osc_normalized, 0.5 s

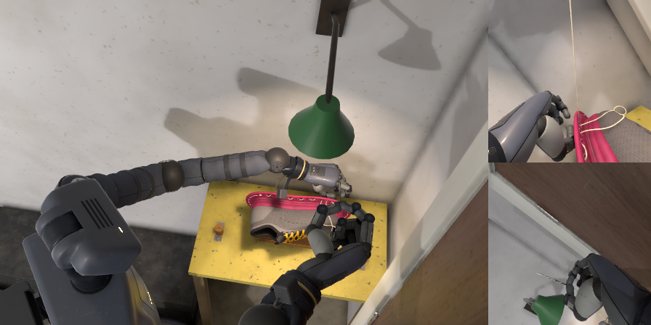R 433 -209 833, 55 83 1, 83 -55 -1, 0, tips 17 40 107, 20 51 108, 7 44 69, -10 41 61, -22 40 56. L 733 31 217, 39 -39 -83, -65 53 -55, 5, tips 17 -32 106, 18 -62 108, 7 -43 74, -10 -40 66, -21 -39 59. Base. Camera 119 -448 1487, 28 47 -83, 87 -50 1

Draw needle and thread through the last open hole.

[-0.221, -0.188, 0.512, 0.258, -0.196, 0.003, 1.00, 0.000, 0.000, 0.000, 0.000, 0.000, 0.000, 0.000, 0.000, 0.000, 0.000, 0.000, 0.000, 0.000, 0.000, 0.000, 0.000, 0.000, 0.000, 0.000, 0.000, 0.000, 0.89, 0.000, 0.000, 0.000, 0.000, 0.000, 0.000, 0.000, 0.000, 0.000, 0.000, 0.000, 0.000, 0.000, 0.000, 0.000, 0.000, 0.000, 0.000]
